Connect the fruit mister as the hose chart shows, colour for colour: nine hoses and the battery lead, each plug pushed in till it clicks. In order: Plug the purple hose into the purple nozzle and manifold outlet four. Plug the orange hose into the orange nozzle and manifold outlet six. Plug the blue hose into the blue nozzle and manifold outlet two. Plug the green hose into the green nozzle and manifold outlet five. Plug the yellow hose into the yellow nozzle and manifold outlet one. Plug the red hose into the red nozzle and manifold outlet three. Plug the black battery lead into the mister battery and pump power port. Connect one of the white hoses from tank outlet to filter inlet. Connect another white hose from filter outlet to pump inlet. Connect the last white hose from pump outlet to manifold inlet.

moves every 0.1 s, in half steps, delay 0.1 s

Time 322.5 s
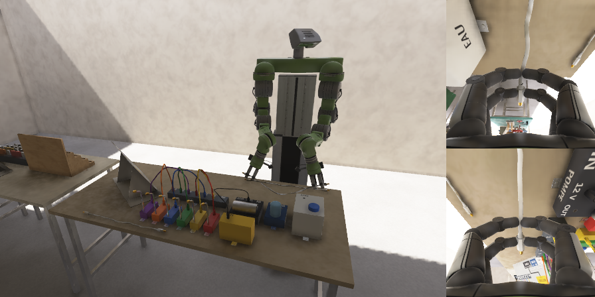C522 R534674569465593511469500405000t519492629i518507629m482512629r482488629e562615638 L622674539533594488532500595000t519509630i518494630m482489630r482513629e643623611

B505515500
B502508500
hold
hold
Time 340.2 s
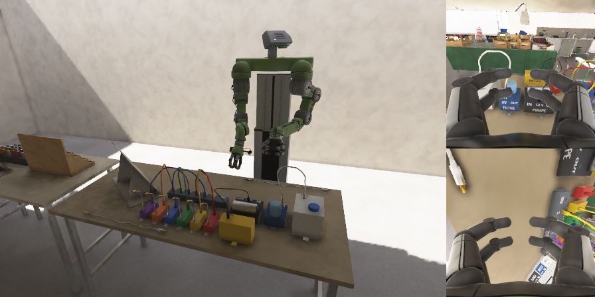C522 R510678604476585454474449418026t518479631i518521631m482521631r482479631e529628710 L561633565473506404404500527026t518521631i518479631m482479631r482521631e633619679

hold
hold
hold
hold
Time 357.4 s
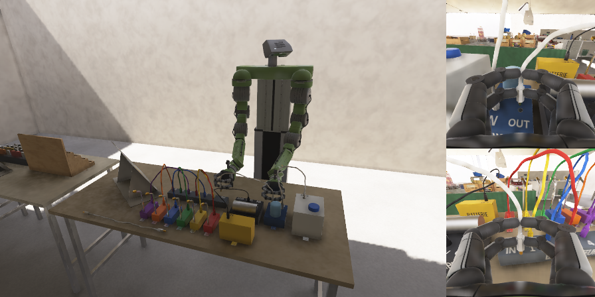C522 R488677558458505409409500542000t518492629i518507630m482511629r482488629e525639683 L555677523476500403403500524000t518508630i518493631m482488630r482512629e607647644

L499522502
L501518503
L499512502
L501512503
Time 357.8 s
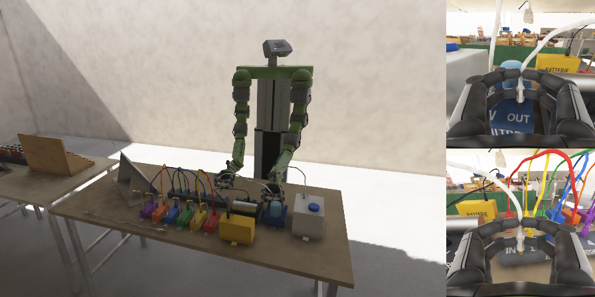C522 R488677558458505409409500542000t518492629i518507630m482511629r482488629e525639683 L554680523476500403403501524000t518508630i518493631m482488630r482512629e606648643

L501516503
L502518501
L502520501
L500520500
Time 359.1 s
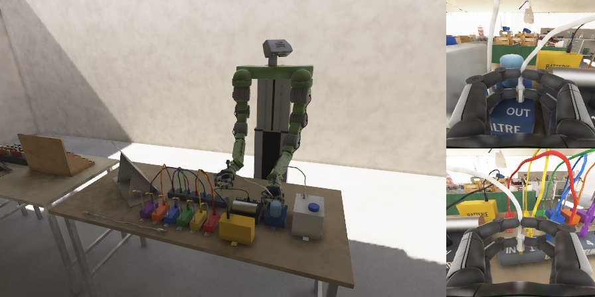C522 R489677559458505409409500542000t518492629i518507630m482511629r482488629e525639683 L554684523476500403403500524000t518508630i518493631m482488629r482512629e605649642

L501518503t500484488i500525479m500525482r500476483
L501512503t500493494i500513489m500515491r500486492
Lt500504499i500497497m500501499r500499499
R503498499 L501510505t500508501i500491500m500496501r500505501
R516488496500498500500 L506504520t500508502i500490501m500495502r500505502
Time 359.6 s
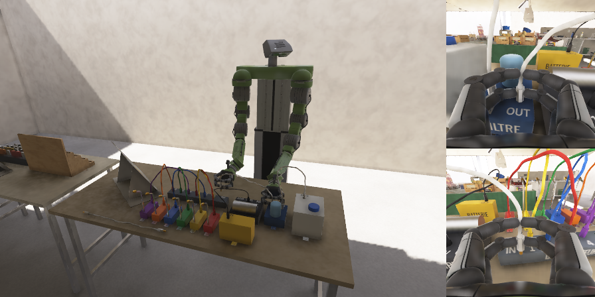C522 R489677559458505409409500542000t518492629i518507630m482511629r482488629e525639683 L554684523476501403403501524006t518512629i518490629m482486630r482513629e606649642

R536476491500496500500 L511490540i500492501r500505502
R558462489498494499500 L518470563i500497501r500502501
R577454488498492499500 L526456577i500498500r500502500
R596450484498488499500 L540434573500492500500t500504500i500496500m500496500r500504500
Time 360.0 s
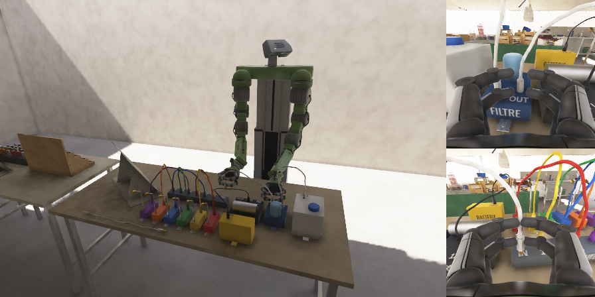C522 R499671556462505408408500538000t518492629i518507630m482511629r482488629e527634684 L558680534476502403403501524019t518518631i518483631m482483631r482517631e612648654

R612454477498486499500 L550414563500486500500
R620472472498486499500e519492484 L557400553502478501500e525470536
R622488469497486501500 L559392550502474501500
R618512464500486500500 L560392548503472499500
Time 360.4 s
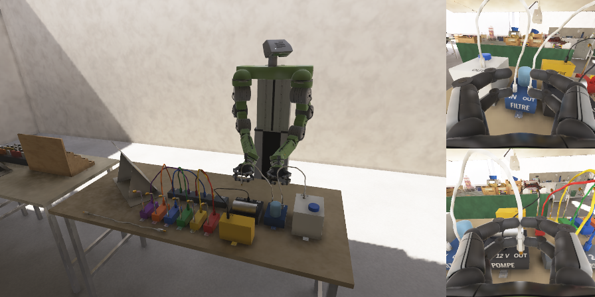C522 R524665551471503404404501529000t518492629i518507630m482511629r482488629e531632680 L569661546490503401401500510026t518521631i518479631m482479631r482521631e621639667

R603526457500488500500 L558394547503474499500e533452539
R566528442500492500500 L554406542503476499500
R526524427 L548418536500478500500
R499524429 L536432529500482500500
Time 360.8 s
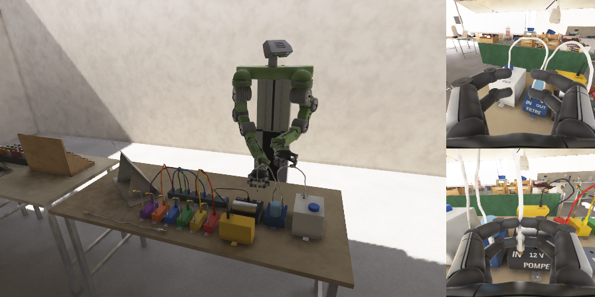C522 R539669541476503403403501524000t518492629i518507630m482511629r482488629e536634671 L580643554504506400400500496026t518521631i518479631m482479631r482521631e627632674

R486530442 L528446524500488500500
R486530461 L518464516500492500500
R490524478 L512480512
R492516493 L505490508
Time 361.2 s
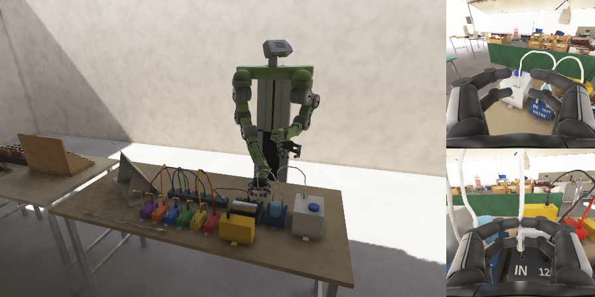C522 R537676529476503403403501524000t518492629i518507630m482511629r482488629e538636656 L585634558511507401401500489026t518521631i518479631m482479631r482521631e630628677

R496504500
hold
hold
hold
hold
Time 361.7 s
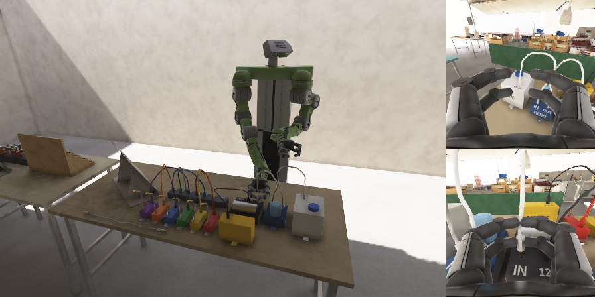C522 R537677528476504403403501524000t518492629i518507630m482511629r482488629e538636655 L585633558512506401401500488026t518521631i518479631m482479631r482521631e630628677

R499504502
R499510502
R497514501
R497514501
R499514502
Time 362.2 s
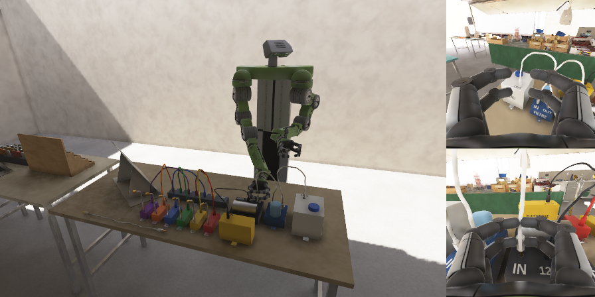C522 R537679528476504403403501524000t518492629i518507630m482511629r482488629e538637654 L585633558512506401401500488026t518521631i518479631m482479631r482521631e630628677

R501514503
R498518503
R496520502501498498500
R496522502
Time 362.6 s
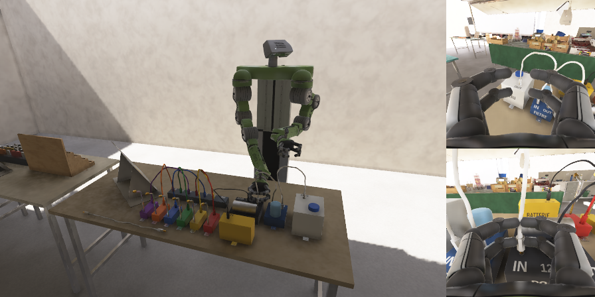C522 R537681528476503403403501524000t518492629i518507630m482511629r482488629e538638653 L586633559512506401401500488026t518521631i518479631m482479631r482521631e630628677

R498524503
R498522503500498500500
R498524503501496498500r500527481
R497528505
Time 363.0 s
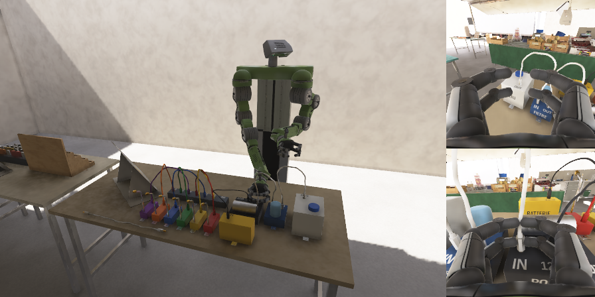C522 R537682528477503403403501523000t518492629i518507630m482511629r482488629e538639652 L586633559512506401401500488026t518521631i518479631m482479631r482521631e630628677

R495530504503498499500
R495532504504498500500
R497532505
hold
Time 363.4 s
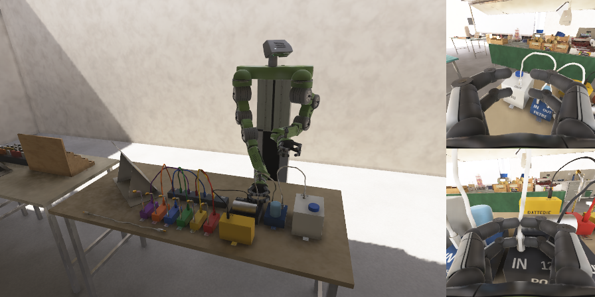C522 R537682528478503403403501522000t518492629i518507630m482511629r482488629e538639652 L586633559512506401401500488026t518521631i518479631m482479631r482521631e630628677

hold
hold
R497520505t500515489i500476481m500476483r500525483
R497514505t500506495i500488491m500486492r500514492
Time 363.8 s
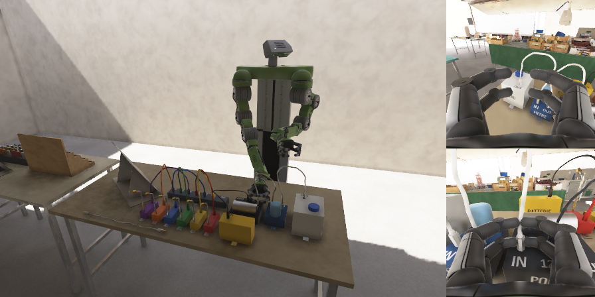C522 R537683528478504403402501522000t518492629i518507630m482511629r482488629e538639652 L586633559512506401401500488026t518521631i518479631m482479631r482521631e630628677

Rt500496500i500503499m500500499r500501499e495512511
R498512508t500492502i500509501m500505501r500496501 L496498500498500499500
R502506524500498500500t500491502i500511501m500506501r500496501 L482486503492508498500e503516502
R506494541t500494502m500506502r500496501e494518555 L466470505485518498500e506524506
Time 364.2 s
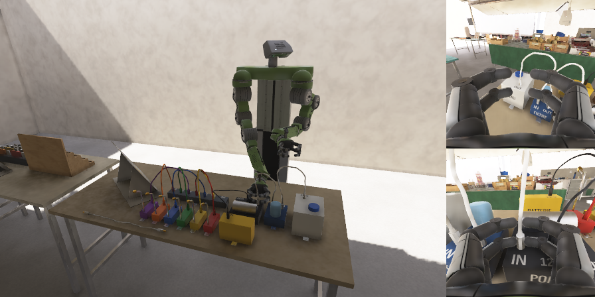C522 R537685530479505402402501522013t518485630i518514630m482514630r482484630e537640655 L584632558510504401400501490026t518521631i518479631m482479631r482521631e630630677

R509474559t500498501i500503501m500503502r500498501 L452456510475526499500e508540507
R507466570t500501500m500500501r500500501 L447448514471530498500e504550505
R505472550i500499500m500499500r500501500e495500544 L462462512479520499500e501526503
R502488520e497502520
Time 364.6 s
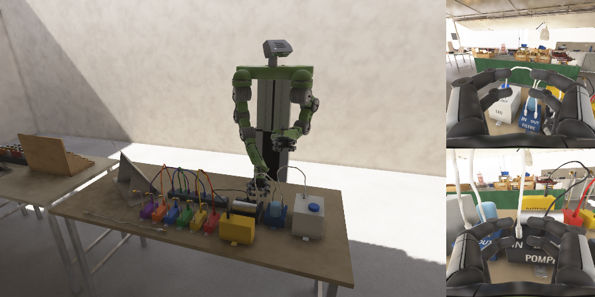C522 R538679541479505402402501521018t518483631i518517631m482517631r482483631e536641669 L574623560493488401400501507026t518521631i518479631m482479631r482521631e631637678

R496496502499498502500t500498500i500501500m500502500r500498500 L493496500497504498500
R469480509503486514500t500495500i500504500m500504499r500496500 L468474502484518495500
R440458522511474528500t500496500 L435438510469536490500
R427448528517468541500 L412418517464548483500
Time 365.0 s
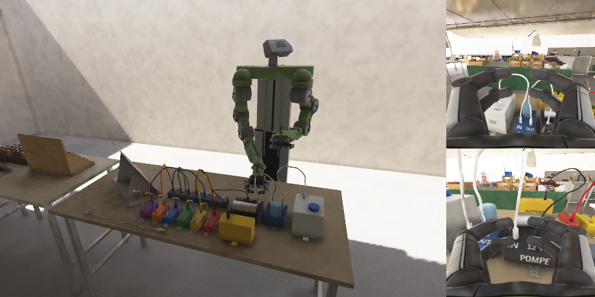C522 R533676543488507401401491512024t518480631i518520631m482520630r482480631e531642676 L567617560480477405402506519026t518521631i518479631m482479631r482521631e630639678

R433452522521468546500m500501500 L409414519471550475500
R452470513518476536500 L432434515481536477500
R476486504513486522500 L463460508492522483500
R491492499510494511500 L479480504497514489500
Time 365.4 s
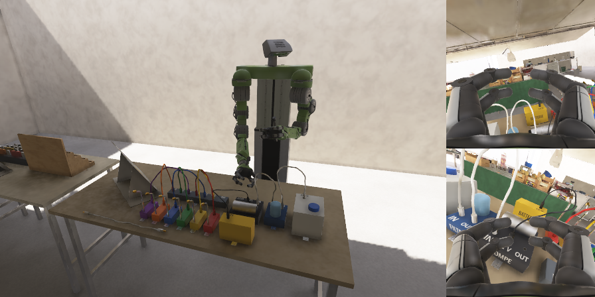C522 R523669546502517402406466492026t518479631i518521631m482521630r482479631e527643683 L552604563453470417412525541027t518521631i518479631m482479631r482521631e627636676

R495492501508496510500 L484480504498510492500
R491492504508496510500 L484480507498510492500
R490492505508496510500 L484478507499510490500
R491492504506496509500 L481478507498510492500
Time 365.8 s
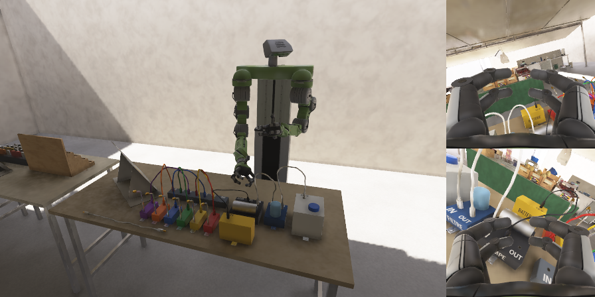C522 R521668546503524403409460487026t518479631i518521631m482521630r482479631e526640683 L548600564445472421417530547027t518521631i518479631m482479631r482521631e627629675

R491492504506494509500 L480480506498510492500e494488491
R490492501508494510500 L482482503499510490500e492502490
R490490501508496510500 L482482503500510488500e489506487
R484486504519490519500e499488497 L461460507502518478500e478504470
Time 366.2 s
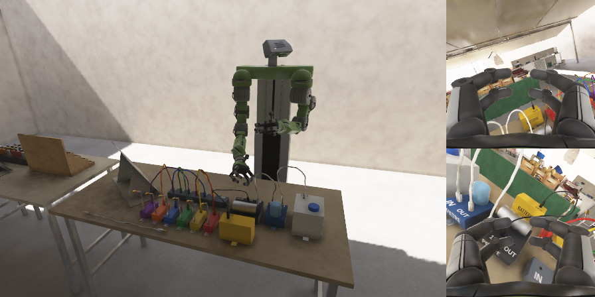C522 R519667546505529404413455482026t518479631i518521631m482521630r482479631e526638682 L544596564438475425423536552027t518521631i518479631m482479631r482521631e625628673

R470476507533484534500 L432434512502530462500e458500439
R459468506541480541500 L419416514504536451500e438492406
R457470505542480542500e491468473 L419416514504536447500e424474386
R460472504543482540500e491486473 L423424514504534447500e418452380
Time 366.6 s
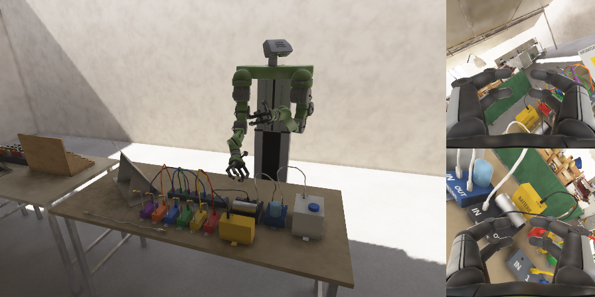C522 R512662548505553415431441459026t518479631i518521631m482521630r482479631e523632676 L528583567419499441450555567027t518521631i518479631m482479631r482521631e614627656

R460470504545484541500e492490467 L428426519503532448500e415426385
R460466504547484542500e492486460 L459444517503526448500e431418406
R457466505549484546500 L519486507504514444500e462438432
R458464503547486545500 L573526495503504441500e486460449
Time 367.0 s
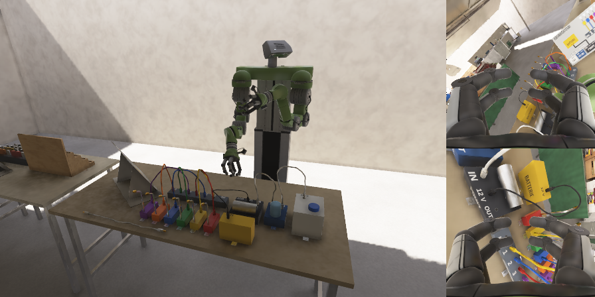C522 R503658549494576436456440433026t518479631i518521631m482521630r482479631e521628663 L521575568417532455485565575027t518521631i518479631m482479631r482521631e601614637

R462464505541488541500e498458454 L601546484503498437500e495470455
R473476507530492532500 L607558478506496433500e494474459
R484484504517498518500 L607562478505492430500e492478467
R493492500508500507500 L606564480504488432500e493486481
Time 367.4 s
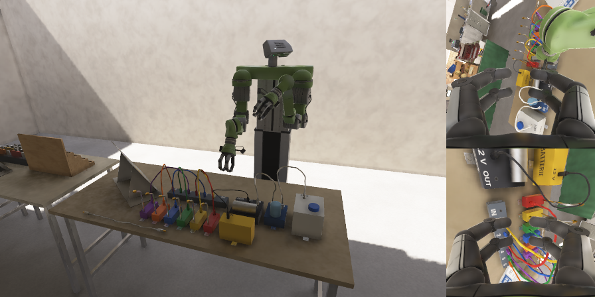C522 R496652550478585452473448419026t518479631i518521631m482521630r482479631e521619654 L543587564441566454511564576027t518521631i518479631m482479631r482521631e600609630

Re500500493 L604570486502484436500e499494502
L604572491501482440500e506504518
L604576495501478444500e509520524
L605578496500482458500
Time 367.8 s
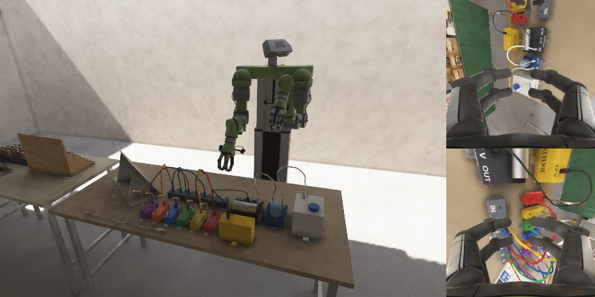C522 R495652550478586453474448418026t518479631i518521631m482521630r482479631e521619653 L563600561474583450525556579027t518521631i518479631m482479631r482521631e601610631

L607582497
L609584498501496494500
L608584500
L604582502501500498500e551556543
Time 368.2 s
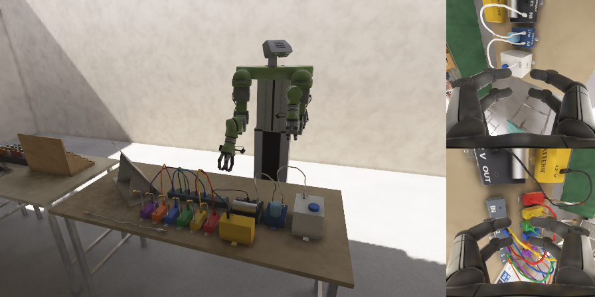C522 R496652550478586453474448418026t518479631i518521631m482521630r482479631e521620653 L589619560489585448527553581027t518521631i518479631m482479631r482521631e611625638

R501498503e499498497 L598578504e547546550
L588570505
L576560506
L562550505
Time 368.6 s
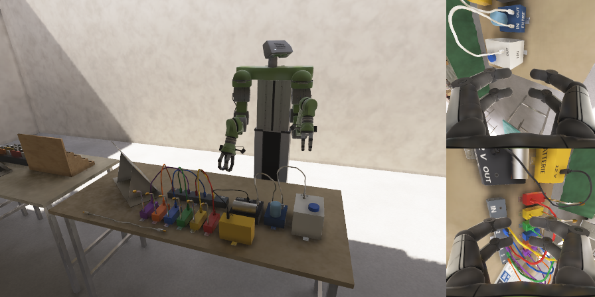C522 R496652550478585453474448419026t518479631i518521631m482521630r482479631e521620653 L608634561489585449527552581027t518521631i518479631m482479631r482521631e620635647

L549540504
L536528503
L517512503
hold
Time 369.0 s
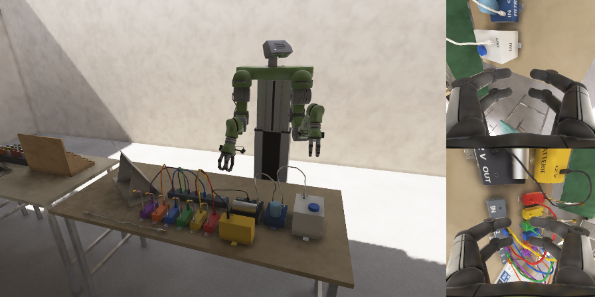C522 R496652550478586453474448418026t518479631i518521631m482521630r482479631e521620653 L615640561489585449527552581027t518521631i518479631m482479631r482521631e622638650

hold
hold
hold
hold
hold
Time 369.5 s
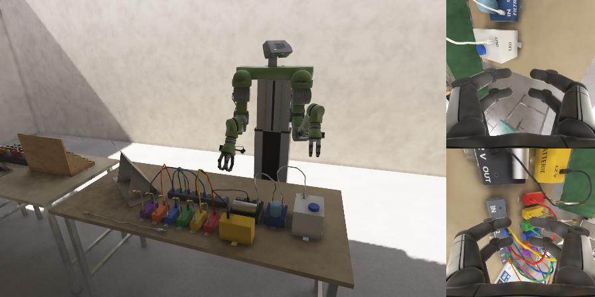C522 R496652550478585453474448418026t518479631i518521631m482521630r482479631e521620653 L615640561490585449527552581027t518521631i518479631m482479631r482521631e621638650

R501494503 L498494503
R501484503e498484499 L498482503e498486499
R501466503e498468499 L501468503e499468497
R499452502e499456497 L501452503e499456497
R500444504e498452496 L501444503e500450496
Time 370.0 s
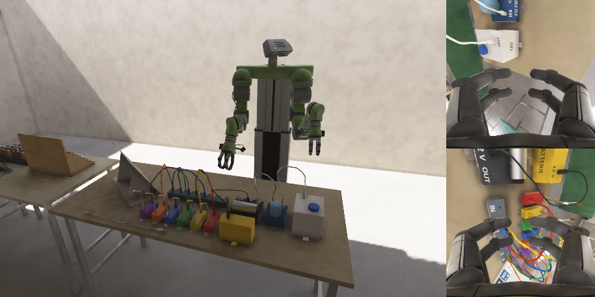C522 R496648550478585453474448419026t518479631i518521631m482521630r482479631e521614653 L615636561490585449527552581027t518521631i518479631m482479631r482521631e621633650

R500446504e499450497 L499444502e500450496
R499450502e499452497 L501450503e499452497
R499458502e499454497 L501456503e500456500
R499466502e500460500 L501466503e500464504
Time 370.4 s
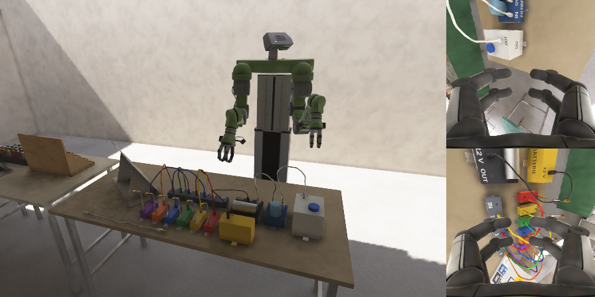C522 R496637550478585453474448419026t518479631i518521631m482521630r482479631e521604653 L615625561490585449527552581027t518521631i518479631m482479631r482521631e621623650

R501482503e500476500 Le500480504
hold
hold
L499496502
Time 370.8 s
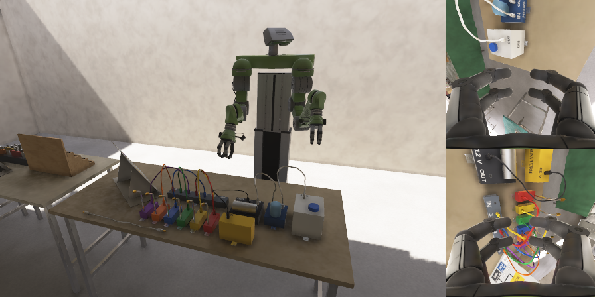C522 R496634550478586453474449418026t518479631i518521631m482521630r482479631e521601653 L615622561490585449527552581027t518521631i518479631m482479631r482521631e621620650

hold
hold
B501497500
B504493500
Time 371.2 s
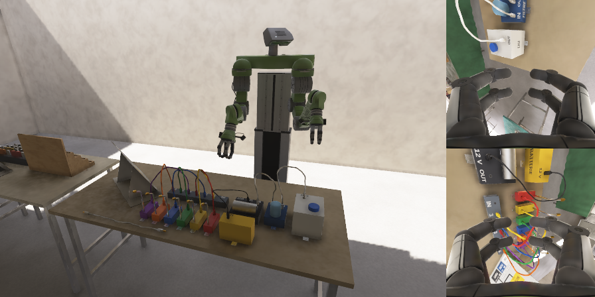C522 R496634550478585453474448418026t518479631i518521631m482521630r482479631e521601653 L615622561490585449527552581027t518521631i518479631m482479631r482521631e621620650

B508487500
B512482500
B515476500
B518470500
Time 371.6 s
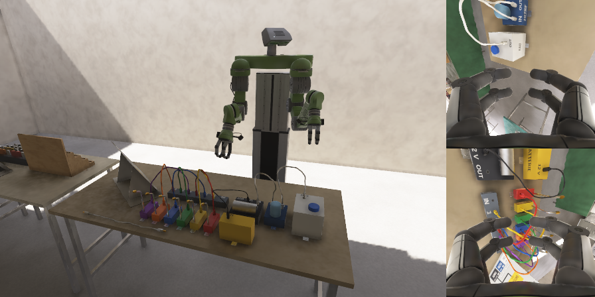C522 R491633549477585453474448419026t518479631i518521631m482521630r482479631e515601652 L611622560489585449527552581027t518521631i518479631m482479631r482521631e616620649

B521465500
B523461500
B526457500
B529452500
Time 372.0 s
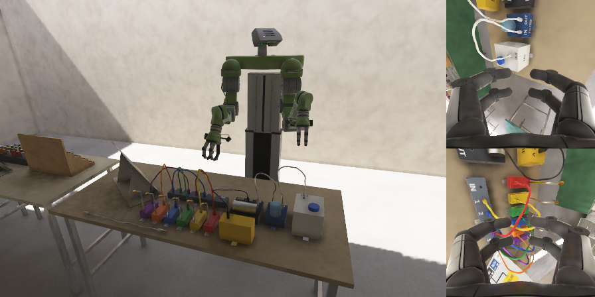C522 R472634545478585453474448419026t518479631i518521631m482521630r482479631e494601647 L591622556490585449527552581027t518521631i518479631m482479631r482521631e595620645

B531448500
B533445500
B535442500
B537439500
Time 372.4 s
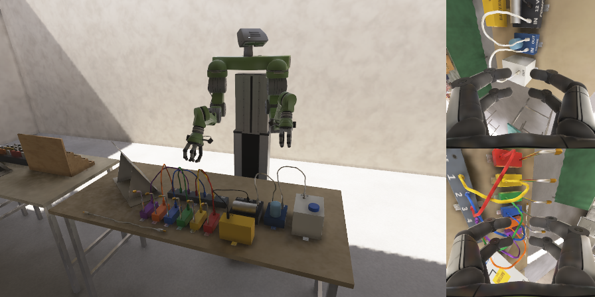C522 R447634540478585453474448418026t518479631i518521631m482521630r482479631e468601642 L566622551490585449527552581027t518521631i518479631m482479631r482521631e569620639

B538437500
L498498503 B538437500
B539435500
B540434500
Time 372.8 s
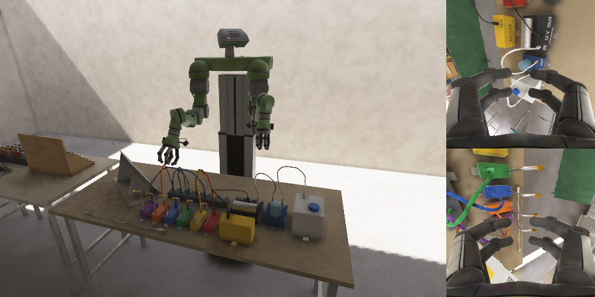C522 R421634534478586453474448418026t518479631i518521631m482521630r482479631e446601637 L540622546490585449527552581027t518521631i518479631m482479631r482521631e547620635

B540434500
B539435500
B539436500
B538438500
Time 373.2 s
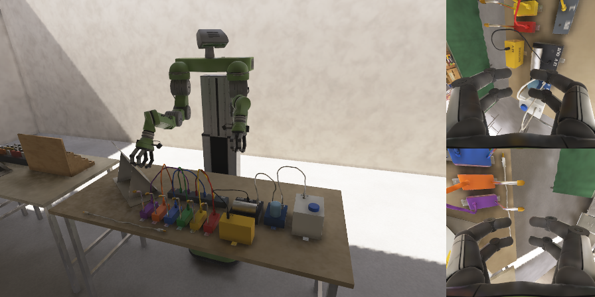C522 R386634527478586453474449418026t518479631i518521631m482521630r482479631e407601629 L505622538490585449527552581027t518521631i518479631m482479631r482521631e508620627

B537439499
B535442500
B533444500
B531448500
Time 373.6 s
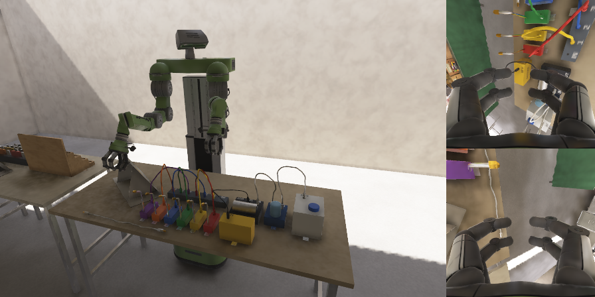C522 R357634521478586453473448419026t518479631i518521631m482521630r482479631e379601624 L476621532490585449527552581027t518521631i518479631m482479631r482521631e480620621

B529452500
B527456500
B524460500
B521465500
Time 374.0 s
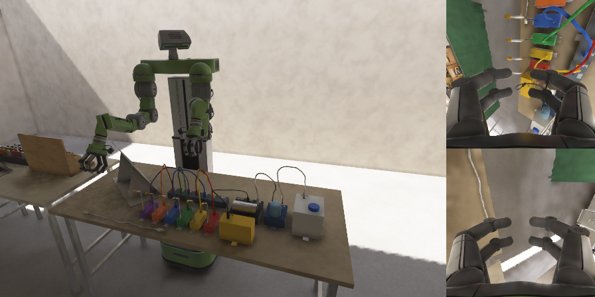C522 R334634517478586453473448419026t518479631i518521631m482521630r482479631e357601619 L453621528490585449528552581027t518521631i518479631m482479631r482521631e458620617

B518470500
B515475500
B511481500
B508487500
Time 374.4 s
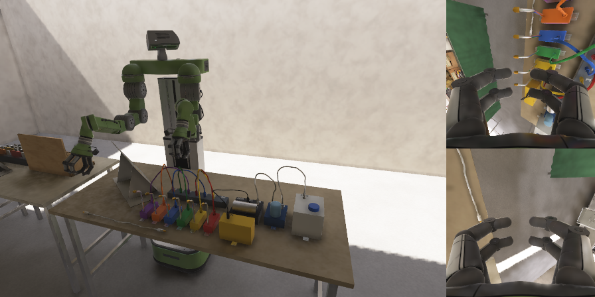C522 R321634514478586453473449419026t518479631i518521631m482521630r482479631e347601617 L441621525490585449528552581027t518521631i518479631m482479631r482521631e448620615

B505492500
hold
hold
hold
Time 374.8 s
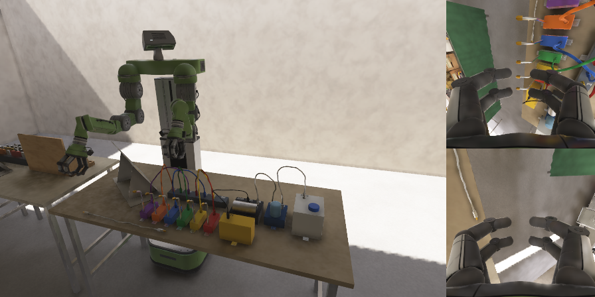C522 R317634513478586453473448419026t518479631i518521631m482521630r482479631e343601616 L436621525490585449528552581027t518521631i518479631m482479631r482521631e443620614

hold
hold
hold
R493514512505500499500
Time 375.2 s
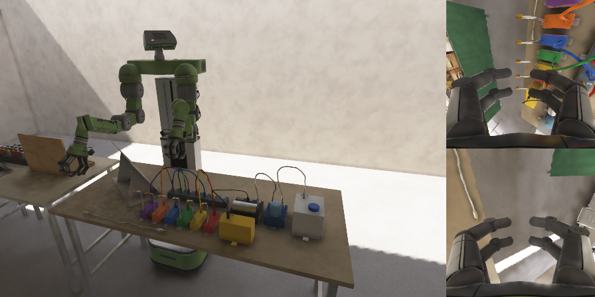C522 R318634513478585453474448419026t518479631i518521631m482521630r482479631e343601616 L437622525490585449527552581027t518521631i518479631m482479631r482521631e443620614

R490532524512502496500
R485550536520502494500
R479562541529502492500
R474576550538502488500
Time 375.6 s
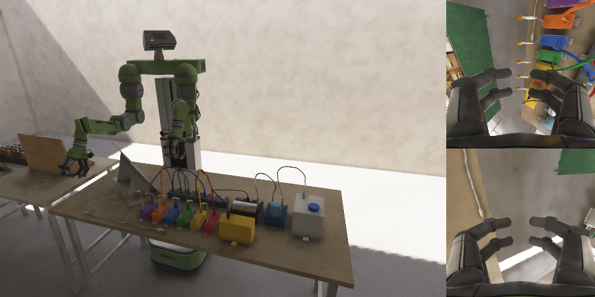C522 R316640517479589460472456415026t518479631i518521631m482521630r482479631e342601616 L437622524490585449527552581027t518521631i518479631m482479631r482521631e443620614

R471588555544502485500
R469598558545502483500
R474598554540500484500e469502462 Le499498497
R484596542526500488500
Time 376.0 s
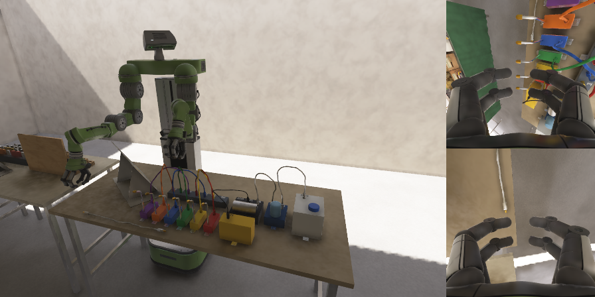C522 R310661530490599492467489406026t518479631i518521631m482521630r482479631e335599609 L437622524490585449527552581027t518521631i518479631m482479631r482521631e443620614

R495590527513500494500
R506578513504500498500
R510566506
R510548499
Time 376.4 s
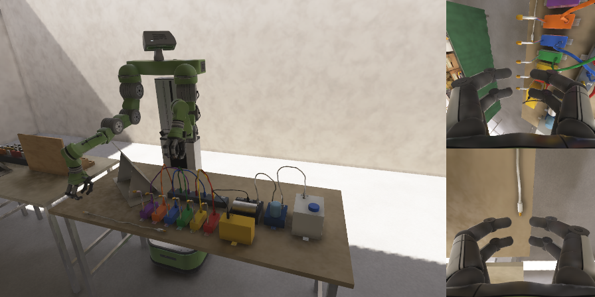C522 R309680535494600502467500405026t518479631i518521631m482521630r482479631e334605607 L437621525490585449527552581027t518521631i518479631m482479631r482521631e443620614

R507536500
R504518500e500514496 Le499498497
Re501510498
R499498502500500500500
